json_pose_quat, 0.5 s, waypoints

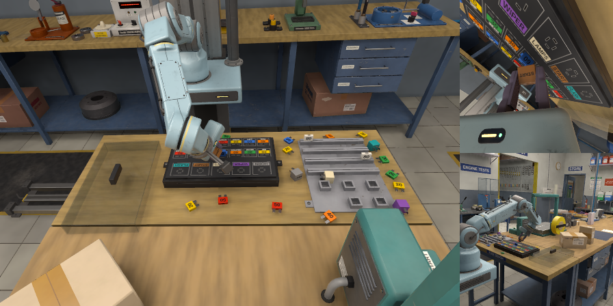R 623 116 944, -50 27 -82, 66 -49 -56, 25. Base. Camera 1229 185 1485, -75 -3 -66, 1 100 -5
{"arm": {"position": [0.623, 0.116, 0.944], "rotation": [0.245, -0.848, -0.439, 0.168], "gripper": 0.025}, "base": [0.000, 0.000, 0.000]}

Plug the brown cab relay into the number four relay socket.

{"arm": {"position": [0.623, 0.106, 0.952], "rotation": [0.245, -0.901, -0.357, 0.020], "gripper": 0.015}}
